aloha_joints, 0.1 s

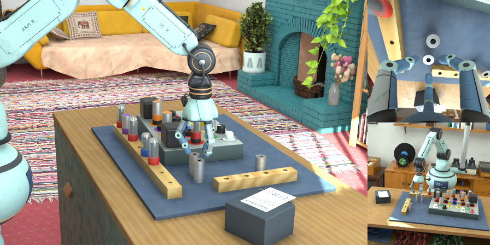R joints 20 39 88 2 48 4, 527 -195 104, 1 -1 -100, 91 -42 1, 46, tips 0 -31 147, 27 16 146, -27 16 147. Torso joints 311. Base. Camera -72 -1504 646, 37 88 -31, 92 -38 1
[0.349, 0.676, 1.529, 0.033, 0.844, 0.068, 0.32, 0.000, -0.031, 0.147, 0.027, 0.016, 0.146, -0.027, 0.016, 0.147, 0.311, 0.000, 0.000, 0.000]

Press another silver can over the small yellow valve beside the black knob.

[0.349, 0.679, 1.529, 0.032, 0.841, 0.068, 0.32, 0.000, -0.031, 0.147, 0.028, 0.016, 0.146, -0.027, 0.016, 0.147, 0.311, 0.000, 0.000, 0.000]
